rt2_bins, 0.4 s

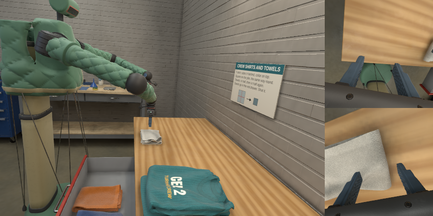R 690 6 874, -1 -14 -99, 5 99 -14, 68. L 686 358 1020, 0 -26 -97, 0 -97 26, 55. Base. Camera 542 -1461 1387, 16 96 -24, 99 -14 7

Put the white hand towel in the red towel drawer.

0 128 128 102 128 128 128 98 128 128 128 128 128 128 127 128 128 128
